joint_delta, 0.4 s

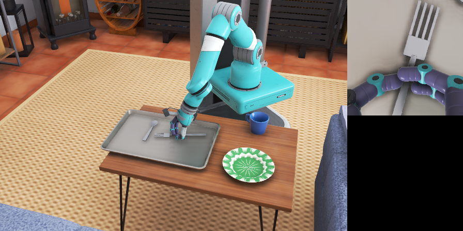R joints 62 39 107 -51 31 156, 207 -422 426, -16 -35 -92, -98 15 11, 2, tips 0 -10 106, 10 0 105, -10 12 107. Torso joints 102. Camera 1177 -896 1268, -74 36 -57, 45 89 -2

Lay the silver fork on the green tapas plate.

R499489505496504496498t500508496i500498499m500491498
